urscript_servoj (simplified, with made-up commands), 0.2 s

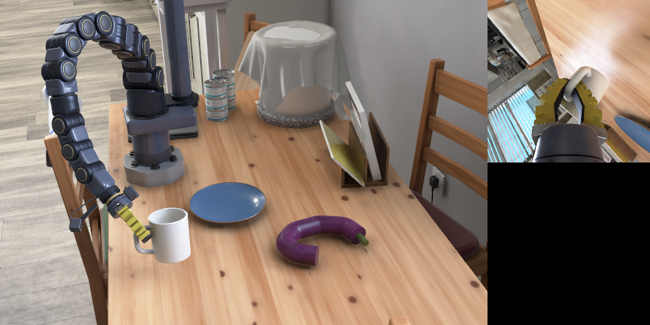R joints 24 18 11 28 -91 -14 139, 477 -73 122, 66 49 -57, -71 15 -69, 0. Camera 1686 -117 913, -86 19 -47, 24 97 -5
servoj([0.4106, 0.3123, 0.1982, 0.4850, -1.5833, -0.2382, 2.4174])
rq_move(255)

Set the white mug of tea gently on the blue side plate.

servoj([0.4388, 0.3113, 0.1592, 0.4860, -1.6171, -0.2538, 2.4634])
rq_move(254)
